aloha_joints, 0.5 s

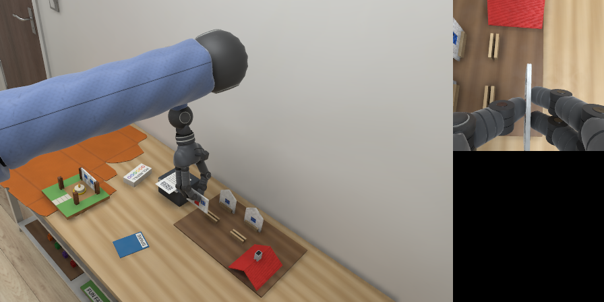R joints 103 38 -132 91 -79 5 -17, 738 -463 167, -21 -35 -92, -91 41 5, 1, tips 0 -13 176, 15 10 178, -15 10 178. Torso joints 830. Camera -133 -790 1019, 78 22 -58, 33 -94 10
[1.792, 0.663, -2.310, 1.591, -1.381, 0.092, -0.299, 0.00, 0.000, -0.013, 0.176, 0.015, 0.010, 0.178, -0.015, 0.010, 0.178, 0.830]

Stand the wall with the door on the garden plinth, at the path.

[1.825, 0.480, -2.307, 1.704, -1.345, 0.191, -0.041, 0.00, 0.000, -0.007, 0.174, 0.015, 0.006, 0.176, -0.015, 0.005, 0.176, 0.831]
